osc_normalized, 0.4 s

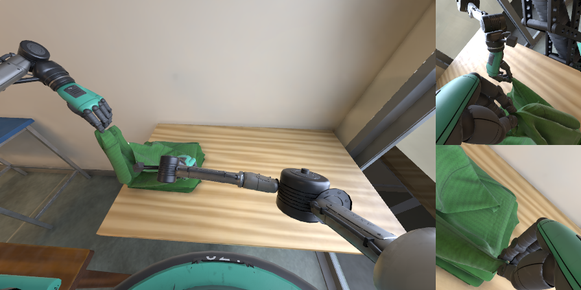R 405 162 945, 0 -1 -100, 100 0 0, 0, tips 16 42 124, 23 54 127, 5 46 125, -13 47 122, -28 49 109. L 445 423 1153, 0 0 -100, 34 94 0, 0, tips 16 -48 122, 21 -61 125, 4 -48 124, -12 -49 121, -28 -51 110. Base. Head 3 46. Camera 85 4 1466, 69 4 -72, 5 -100 0

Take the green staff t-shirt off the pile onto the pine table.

[-0.008, 0.000, 0.025, 0.000, 0.000, 0.000, 1.00, 0.000, 0.000, 0.000, 0.000, 0.000, 0.000, 0.000, 0.000, 0.000, 0.000, 0.000, 0.000, 0.000, 0.000, 0.000, 0.000, 0.000, 0.000, 0.000, 0.000, 0.000, 1.00, 0.000, 0.000, 0.000, 0.000, 0.000, 0.000, 0.000, 0.000, 0.000, 0.000, 0.000, 0.000, 0.000, 0.000, 0.000, 0.000, 0.000, 0.000, 0.000, 0.000]
